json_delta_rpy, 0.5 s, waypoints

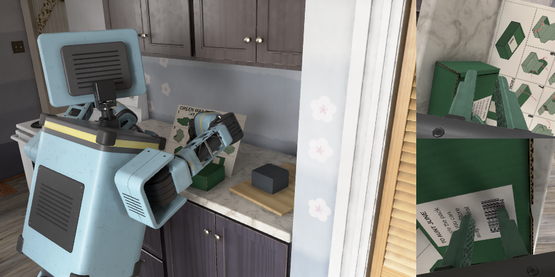R 548 42 84, 8 25 -97, -100 -4 -9, 28. L 451 173 156, 74 21 -63, 64 4 77, 22. Base. Camera -588 -946 765, 74 58 -35, 61 -79 -3

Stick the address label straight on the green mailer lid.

{"right": {"position": {"x": -3.2, "y": -22.1, "z": 39.8}, "rotation": {"roll": 0.3, "pitch": 4.7, "yaw": 1.4}, "grip": 0.54}, "left": {"position": {"x": 0.9, "y": 0.0, "z": -0.5}, "rotation": {"roll": -0.4, "pitch": 0.4, "yaw": 0.0}, "grip": 0.55}, "base": {"forward": 0.1, "left": -0.1, "turn_left": 0.0}}
